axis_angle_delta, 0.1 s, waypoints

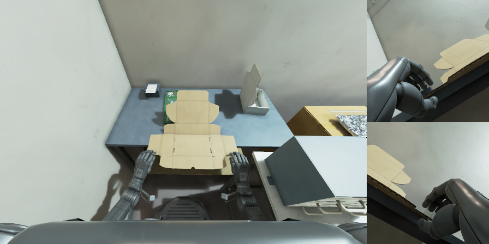R 360 -273 7, 93 3 -37, 37 2 93, 22, tips 15 28 124, 21 65 126, 4 65 125, -13 66 122, -27 69 109. L 369 170 4, 88 -30 -36, -34 12 -93, 22, tips 15 -28 124, 21 -66 125, 4 -66 125, -13 -67 122, -27 -68 109. Base. Head 0 50. Camera 67 0 664, 64 0 -77, 0 -100 0

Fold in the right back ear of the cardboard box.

right position: -1.5 0.0 2.0; rotation: -0.06 1.00 0.00 10.8; gripper: 3.1; thumb: 0.0 -0.4 0.0; index: 0.0 0.5 0.0; middle: 0.0 0.5 0.0; ring: 0.0 0.5 0.0; little: -0.1 0.4 0.0
left position: -1.5 0.0 2.0; rotation: 0.34 0.94 -0.06 10.7; gripper: 3.3; thumb: 0.0 0.5 0.0; index: 0.0 -0.6 0.0; middle: 0.0 -0.6 0.0; ring: 0.0 -0.5 0.0; little: 0.0 -0.5 0.0
base: 0.1 0.0 0.0
head: -0.3 0.0
